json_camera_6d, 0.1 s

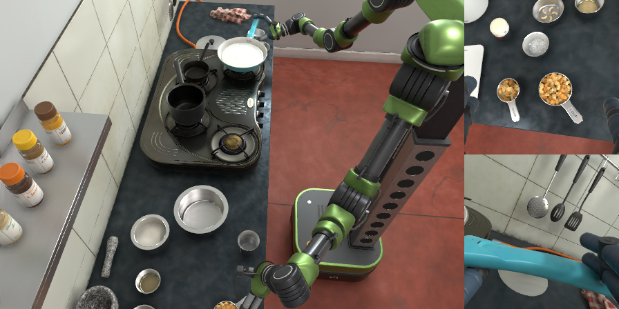R 108 -659 1880, -95 -28 15, 29 -96 6, 87, tips 0 -55 145, 12 47 147, -12 50 147. L 20 399 1031, -54 63 57, 9 -62 78, 126, tips 0 75 145, 12 -74 147, -12 -74 147. Camera 1226, 0 -60 -80
{"right": {"position": [0.108, -0.659, 1.880], "rotation": [-0.128, -0.096, -0.987, 0.288, -0.956, 0.055], "gripper": 0.087, "thumb": [0.000, -0.055, 0.145], "index": [0.012, 0.047, 0.147], "middle": [-0.012, 0.050, 0.147]}, "left": {"position": [0.020, 0.399, 1.031], "rotation": [-0.838, -0.468, -0.280, 0.090, -0.625, 0.776], "gripper": 0.126, "thumb": [0.000, 0.075, 0.145], "index": [0.012, -0.074, 0.147], "middle": [-0.012, -0.074, 0.147]}}

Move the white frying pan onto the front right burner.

{"right": {"position": [0.108, -0.665, 1.896], "rotation": [-0.125, -0.150, -0.981, 0.296, -0.949, 0.108], "gripper": 0.072, "thumb": [0.000, -0.048, 0.146], "index": [0.012, 0.049, 0.147], "middle": [-0.012, 0.049, 0.147]}, "left": {"position": [0.021, 0.400, 1.030], "rotation": [-0.838, -0.468, -0.281, 0.089, -0.625, 0.775], "gripper": 0.126, "thumb": [0.000, 0.075, 0.145], "index": [0.012, -0.074, 0.147], "middle": [-0.012, -0.074, 0.147]}}
